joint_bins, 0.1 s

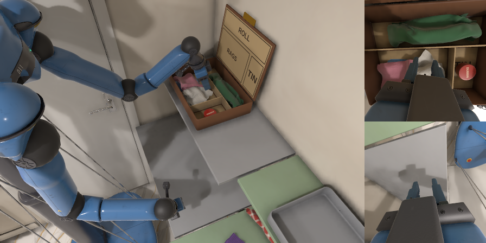R joints 20 -15 101 24 -78 69, 384 -232 122, 28 33 -90, -96 10 -26, 35. L joints -10 41 87 -4 -109 -5, 681 121 444, 31 0 -95, -22 -97 -8, 36. Torso joints 839. Base. Camera 303 -669 1196, 20 63 -75, 93 -36 -5

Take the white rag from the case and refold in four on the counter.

128 128 128 128 128 128 94 129 130 119 130 129 138 98 128 128 128 128
